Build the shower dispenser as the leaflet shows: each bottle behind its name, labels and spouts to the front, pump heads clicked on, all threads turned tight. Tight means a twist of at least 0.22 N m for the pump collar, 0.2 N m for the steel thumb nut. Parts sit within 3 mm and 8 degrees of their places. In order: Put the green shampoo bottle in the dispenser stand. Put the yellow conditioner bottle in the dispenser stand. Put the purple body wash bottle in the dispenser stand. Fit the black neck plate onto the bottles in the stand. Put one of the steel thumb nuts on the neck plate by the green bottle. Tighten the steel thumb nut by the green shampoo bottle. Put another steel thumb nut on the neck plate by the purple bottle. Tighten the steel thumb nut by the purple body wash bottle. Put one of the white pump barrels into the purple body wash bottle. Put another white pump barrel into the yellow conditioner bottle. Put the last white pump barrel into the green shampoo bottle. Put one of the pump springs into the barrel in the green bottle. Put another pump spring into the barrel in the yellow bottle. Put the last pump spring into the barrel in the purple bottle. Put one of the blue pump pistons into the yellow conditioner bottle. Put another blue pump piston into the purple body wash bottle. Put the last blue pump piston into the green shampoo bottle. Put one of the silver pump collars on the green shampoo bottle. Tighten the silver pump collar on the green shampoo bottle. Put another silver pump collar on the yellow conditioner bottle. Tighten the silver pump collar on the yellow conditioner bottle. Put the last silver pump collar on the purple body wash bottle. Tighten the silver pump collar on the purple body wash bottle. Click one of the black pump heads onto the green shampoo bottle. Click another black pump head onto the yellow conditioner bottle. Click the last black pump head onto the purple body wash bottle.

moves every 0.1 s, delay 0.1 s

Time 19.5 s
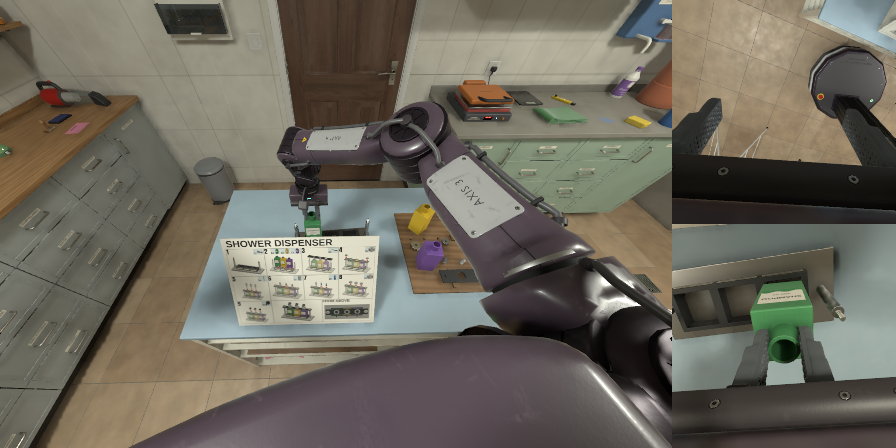C552 R479650370500600500400500494026e531550323 L364580259500600500595500530110e399500191 E483552

hold
R503499499500500500500
hold
hold
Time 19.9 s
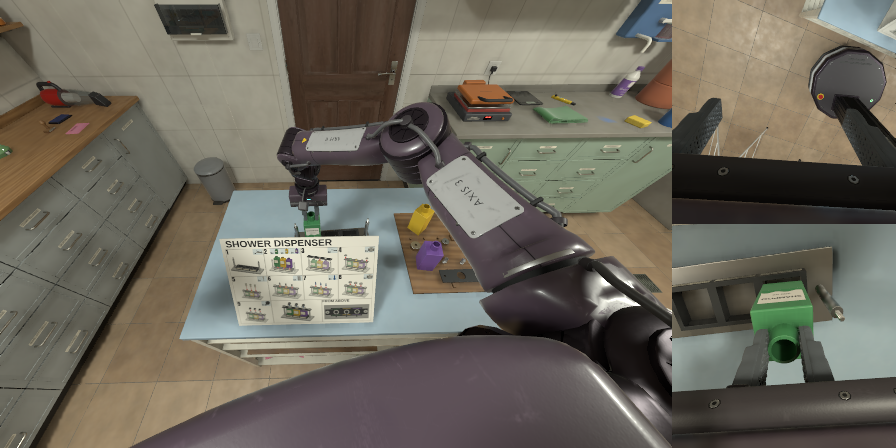C552 R479650370500600500400500494026e530550323 L364579259500600500595500530110e399500191 E483552

hold
hold
R503499499
R504499500
